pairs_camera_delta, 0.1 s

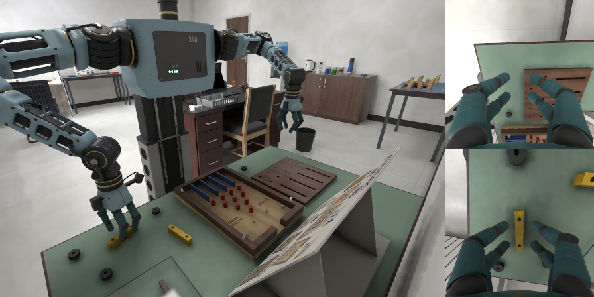R -274 213 600, 2 91 41, 84 21 -50, 34, tips 19 -25 131, 19 26 132, -19 26 132, -19 -26 132. L 296 -94 987, 2 91 41, 65 30 -70, 30, tips 18 23 131, 19 -23 131, -19 -23 131, -19 23 131. Base. Camera 1256, -2 -91 -41

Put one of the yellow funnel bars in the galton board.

R: position x=-3 y=+16 z=+6 rotation rx=-0.1 ry=+0.5 rz=-0.1 grip=-24 thumb thumb_x=+0 thumb_y=+13 thumb_z=+0 index index_x=+0 index_y=-13 index_z=+0 middle middle_x=+0 middle_y=-13 middle_z=+0 ring ring_x=+0 ring_y=+13 ring_z=+0 | L: grip=+1 thumb thumb_x=+0 thumb_y=+0 thumb_z=+0 index index_x=+0 index_y=+0 index_z=+0 middle middle_x=+0 middle_y=+0 middle_z=+0 ring ring_x=+0 ring_y=+0 ring_z=+0 | base forward=+0 left=+0 turn_left=+0.0
